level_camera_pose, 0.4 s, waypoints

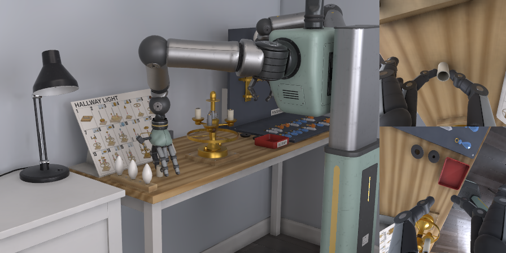R 317 416 2364, 1 100 0, 95 -1 -32, 33, tips 0 -26 145, 23 103 129, 0 24 146, -23 100 132. L -112 593 1911, -1 100 1, -53 -1 85, 19, tips 0 20 144, 23 -89 139, 0 -16 146, -23 -90 139. Base. Camera 630, 0 23 97, 100 0 0
R579604841501600500595499468033t500500500i500500500m500500500r500500500 L472648728499600501447499585019t500500500i500500500m500500500r500500500 B500500500

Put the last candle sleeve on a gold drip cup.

R579604841501600500595500468033r500503497 L478637733499600501447499585004t500491497i500510505m500512496r500502501
